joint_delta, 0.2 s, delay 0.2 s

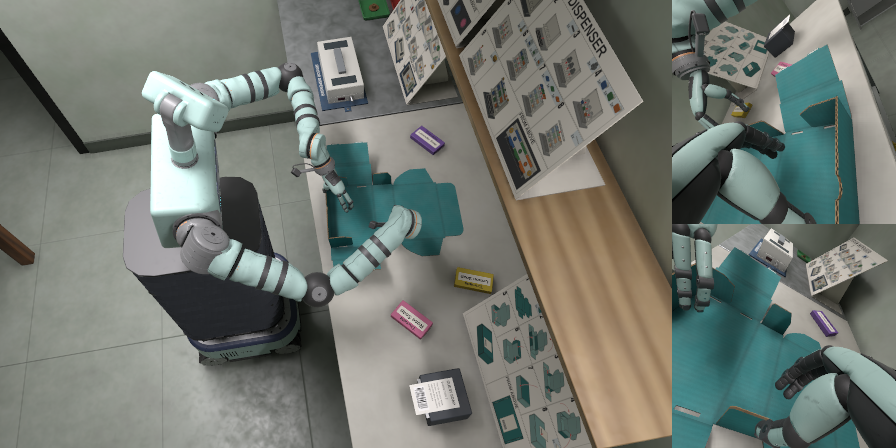R joints 64 35 -30 70 111 -101 0, 584 -132 104, -19 -1 -98, 39 92 -8, 35, tips 13 16 105, 18 64 105, 3 63 105. L joints 75 44 -68 118 75 -75 61, 434 -7 100, 0 1 -100, -61 80 1, 81, tips 13 10 103, 18 -88 105, 3 -89 106. Torso joints 219. Base. Camera 359 -894 1526, 4 49 -87, 99 -15 -4

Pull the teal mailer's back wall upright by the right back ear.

R506485528449573440309499t500500500i500500500m500500500 L509484509370726611009500t500500500i500499499m500499500 B500500500
